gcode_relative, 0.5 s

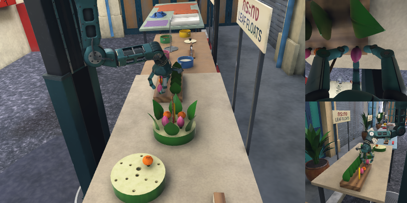R 217 240 72, -20 6 -98, -30 -95 0, 45, tips 0 -31 152, 27 15 152, -26 15 152. Base. Camera 690 -760 629, -40 77 -50, 90 42 -8

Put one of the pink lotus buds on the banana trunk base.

G91 G1 X0.0 Y0.0 Z-1.6 A0.0 B0.0 C0.0 S30.2
M100 (thumb) 0.0 6.0 1.0
M100 (index) -5.6 -3.2 0.0
M100 (middle) 5.6 -3.2 0.0
